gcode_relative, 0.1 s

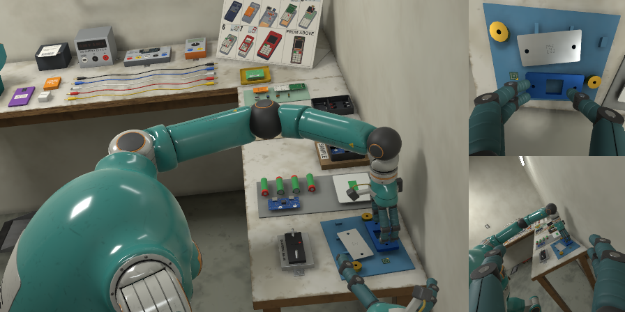R 442 -342 282, 31 95 -7, 85 -31 -42, 126, tips 0 -75 146, 12 74 147, -12 74 147. L 615 39 51, 2 4 -100, 12 99 4, 56, tips 0 40 145, 12 -34 146, -12 -34 146. Base. Camera 100 -1040 995, 15 84 -52, 97 -24 -11

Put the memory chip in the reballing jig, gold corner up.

T2 G91 G1 X-1.1 Y-3.8 Z0.0 A-0.3 B0.1 C0.0 S36.4
T2 M100 (thumb) 0.0 -5.3 -0.2
T2 M100 (index) 0.0 3.4 0.0
T2 M100 (middle) 0.0 3.5 0.0
